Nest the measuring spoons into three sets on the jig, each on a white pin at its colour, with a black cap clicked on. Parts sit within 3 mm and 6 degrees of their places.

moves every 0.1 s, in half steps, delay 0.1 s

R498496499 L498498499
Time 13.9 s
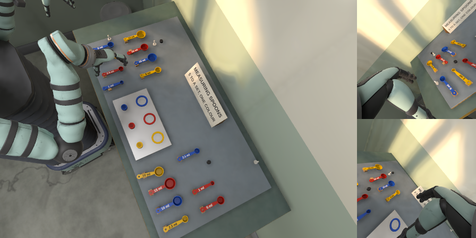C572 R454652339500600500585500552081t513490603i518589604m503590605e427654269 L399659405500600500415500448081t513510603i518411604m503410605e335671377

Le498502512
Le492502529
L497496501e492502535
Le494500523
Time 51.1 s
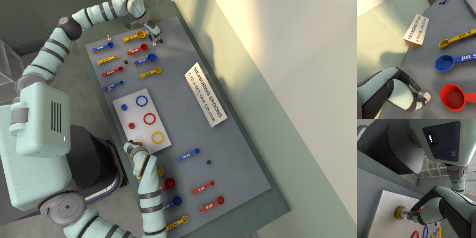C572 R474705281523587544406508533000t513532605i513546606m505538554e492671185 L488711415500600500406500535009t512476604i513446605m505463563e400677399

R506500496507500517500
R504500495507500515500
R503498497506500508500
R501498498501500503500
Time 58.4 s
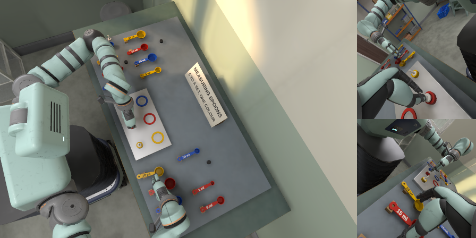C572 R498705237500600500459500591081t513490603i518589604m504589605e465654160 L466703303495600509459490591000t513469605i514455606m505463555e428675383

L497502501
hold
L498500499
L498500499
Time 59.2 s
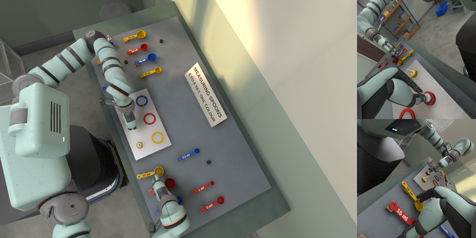C572 R498705237500600500459500591081t513490603i518589604m504589605e465654160 L467704302493599511460487591000t513469605i514455606m505463555e429675382

L494500504489500494500
L495498507486500493500
L495498509484500492500
L495498509486500493500t500492497i501507498m500499499
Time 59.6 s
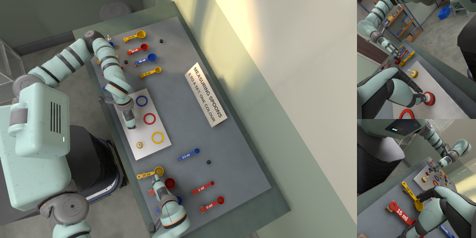C572 R498705237500600500459500591081t513490603i518589604m504589605e465654160 L466705302497600504459495591000t513469605i514455606m505463555e426678384

L496498505491500497500
L497498501496500499500
hold
hold
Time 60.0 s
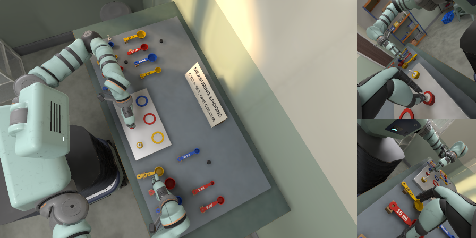C572 R498705237500600500459500591081t513490603i518589604m504589605e465654160 L466705303500600496459503591000t513468604i513454606m505462554e423682387

hold
hold
L496498501
L496500499
hold
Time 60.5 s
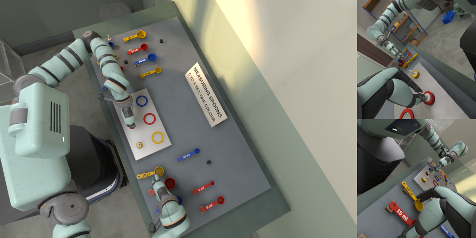C572 R498705237500600500459500591081t513490603i518589604m504589605e465654160 L466705303500600496459503591000t513468604i513454606m505462554e423682387

hold
hold
Lt500497499i501504499
Lt500499500i500501500
Lt500501500i500499500
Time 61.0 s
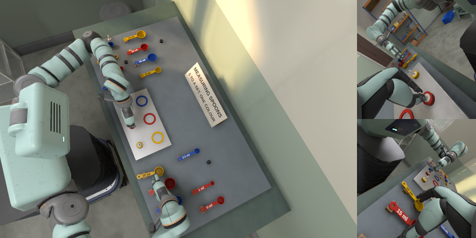C572 R498705237500600500459500591081t513490603i518589604m504589605e465654160 L466705303500600496459503591000t513468604i513454606m505462554e423682387

Lt500502500i500498500
Lt500502500
Lt500502500i499496500
Lt500508500i498488499m500501503
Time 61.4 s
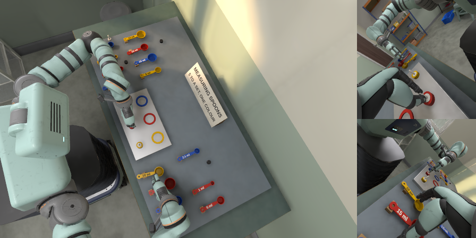C572 R498705237500600500459500591081t513490603i518589604m504589605e465654160 L466705303500600496459503591000t512471605i514454606m505462554e423682387

Lt501509500i499486497m500500505
L497496501t500505500i499492498m500500505
Lt501500500i500497500m500499503
L497490501t500498500i500501501m500500502
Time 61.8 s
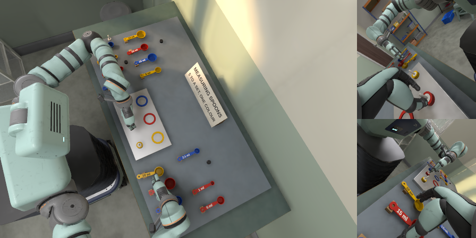C572 R498705237500600500459500591081t513490603i518589604m504589605e465654160 L466705303500600496459503591013t513478605i513443604m505463559e423682387

L497480501m500500502
L495470507i500502500
L493460521
L484466545m500500501
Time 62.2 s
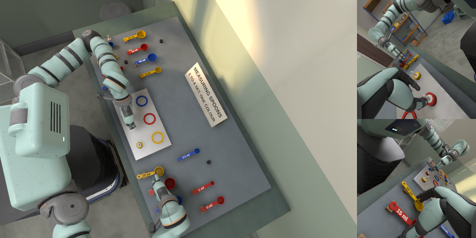C572 R498705237500600500459500591081t513490603i518589604m504589605e465654160 L466703303500600496459503591011t513477605i513444605m506463561e423680387

L476480572
L470492589
L467496597m500501501
L468498601502500501500
